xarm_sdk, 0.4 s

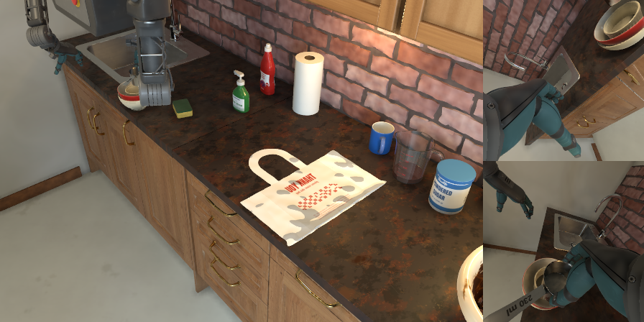R 192 195 179, -20 10 -97, 37 93 2, 70, tips 15 5 126, 21 90 126, 4 90 125, -12 87 122. L 10 474 150, -4 36 -93, -99 -12 0, 96, tips 15 9 124, 21 -103 125, 4 -103 126, -13 -103 122. Base. Camera -574 -1395 1049, 50 62 -61, 77 -64 -1
right.set_servo_cartesian([191.6, 195.1, 178.6, 179.1, -13.0, 158.3])
right.set_gripper_position(622)
right.move_thumb(15.0, 5.0, 125.8)
right.move_index(21.1, 90.4, 125.8)
right.move_middle(3.9, 90.1, 124.9)
right.move_ring(-12.5, 86.7, 121.7)
left.set_servo_cartesian([9.9, 473.5, 150.2, 179.9, 21.3, -83.4])
left.set_gripper_position(850)
left.move_thumb(15.3, 9.5, 123.9)
left.move_index(21.3, -102.6, 125.2)
left.move_middle(3.6, -103.0, 125.6)
left.move_ring(-12.6, -103.4, 121.9)
base.move(0.0, 0.0, 0.0)

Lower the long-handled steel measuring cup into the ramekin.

right.set_servo_cartesian([181.1, 224.4, 154.8, 179.1, -13.0, 159.3])
right.set_gripper_position(491)
right.move_thumb(17.0, 40.2, 120.9)
right.move_index(20.1, 68.4, 124.5)
right.move_middle(4.0, 78.8, 123.5)
right.move_ring(-12.5, 86.8, 121.7)
left.set_servo_cartesian([9.8, 473.3, 150.1, 179.9, 21.2, -83.4])
left.move_thumb(15.3, 9.5, 124.2)
left.move_index(21.3, -102.7, 125.6)
left.move_middle(3.7, -103.2, 125.6)
left.move_ring(-12.6, -103.6, 121.8)
base.move(0.0, -0.2, 0.0)
